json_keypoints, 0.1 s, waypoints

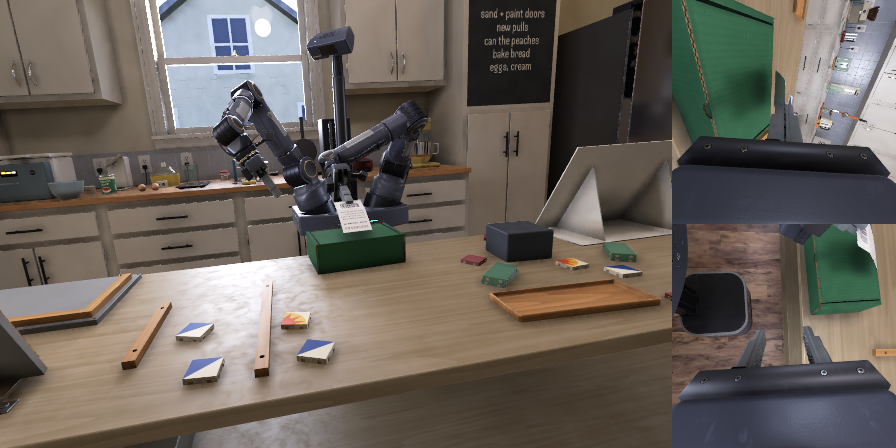R 424 -325 1001, 12 53 -84, 99 -1 14, 50. L 565 -142 977, 91 -1 -42, 42 0 91, 0. Base. Camera 1510 -388 1142, -95 21 -22, 23 97 -6
{"right": {"points": [410.0, -388.7, 1101.9, 389.7, -325.2, 996.2, 459.0, -325.7, 1005.7]}, "left": {"points": [455.8, -140.9, 1027.7, 568.9, -141.6, 986.4, 560.4, -141.6, 968.1]}, "base": [0.0, 0.0, 0.000]}

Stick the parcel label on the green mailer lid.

{"right": {"points": [410.2, -387.8, 1101.9, 390.5, -324.6, 995.8, 459.8, -325.2, 1005.7]}, "left": {"points": [453.7, -141.9, 1006.6, 566.7, -142.6, 965.2, 558.3, -142.6, 947.0]}, "base": [0.1, -0.1, 0.000]}
